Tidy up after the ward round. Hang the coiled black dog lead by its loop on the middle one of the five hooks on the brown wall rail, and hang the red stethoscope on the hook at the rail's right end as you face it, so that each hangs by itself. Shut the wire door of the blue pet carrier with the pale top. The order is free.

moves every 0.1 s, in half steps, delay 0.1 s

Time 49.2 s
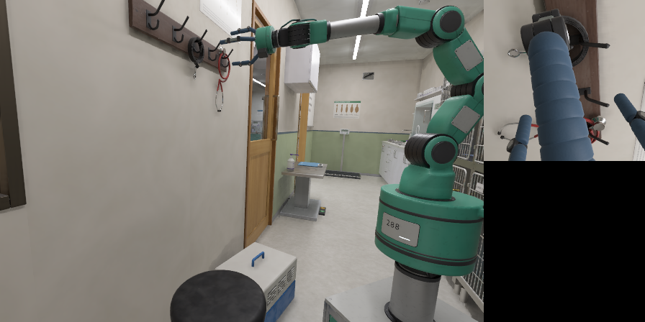C508 R483418522408506538474417451128e678405487

hold
hold
hold
hold
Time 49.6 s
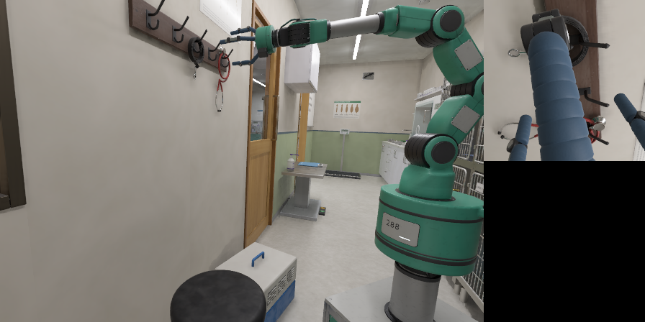C508 R483418522408506538474417451128e679404487

hold
R500500500
hold
hold
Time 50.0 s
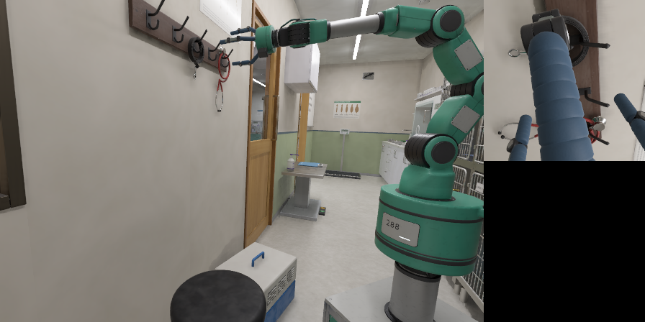C508 R483418522408506538474417451128e678404487

hold
hold
hold
hold
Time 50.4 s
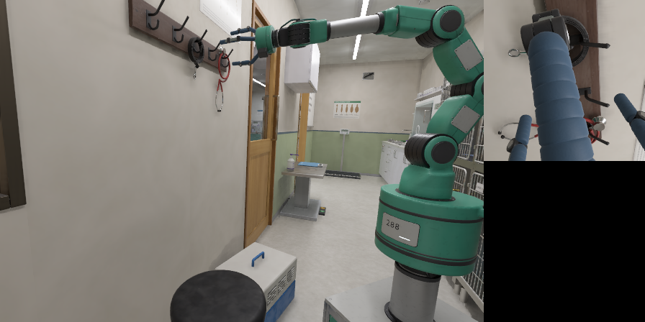C508 R483418522408506538474417451128e678404487

done
